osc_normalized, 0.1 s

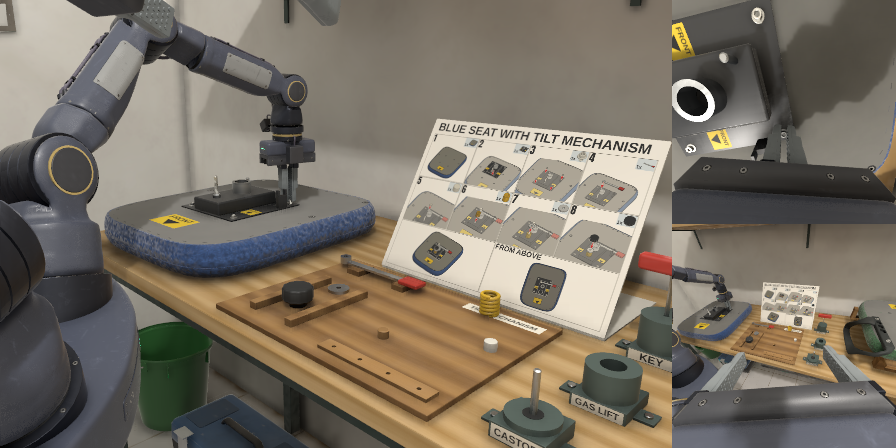R 283 -345 415, 62 67 -41, 75 -66 5, 110. L 470 542 88, -1 0 -100, 96 27 -1, 7. Base. Camera 248 -724 391, 24 93 -28, 97 -25 0

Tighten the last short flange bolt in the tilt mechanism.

[0.000, 0.000, 0.000, 0.000, 0.000, 0.000, -1.00, 0.009, -0.001, 0.000, -0.001, 0.000, -0.315, 0.99, 0.000, 0.000, 0.000]
